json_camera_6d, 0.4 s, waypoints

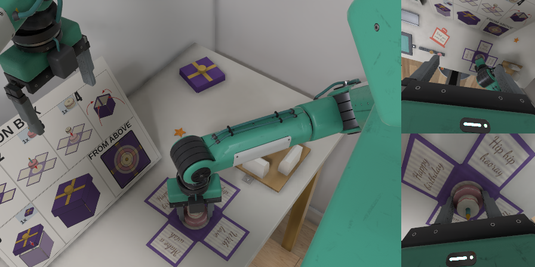R -12 182 975, 2 64 77, 99 -11 7, 54. L -214 -51 662, 2 64 77, 51 -67 54, 110. Base. Camera 885, -2 -63 -77
{"right": {"position": [-0.012, 0.182, 0.975], "rotation": [-0.126, -0.763, 0.634, 0.992, -0.109, 0.067], "gripper": 0.054}, "left": {"position": [-0.214, -0.051, 0.662], "rotation": [-0.861, -0.379, 0.338, 0.507, -0.671, 0.540], "gripper": 0.110}, "base": [0.000, 0.000, 0.000]}

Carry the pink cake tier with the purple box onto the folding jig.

{"right": {"position": [-0.011, 0.170, 0.959], "rotation": [-0.126, -0.760, 0.638, 0.992, -0.109, 0.066], "gripper": 0.051}, "left": {"position": [-0.214, -0.051, 0.662], "rotation": [-0.861, -0.379, 0.338, 0.507, -0.672, 0.540], "gripper": 0.110}, "base": [0.000, 0.000, 0.000]}
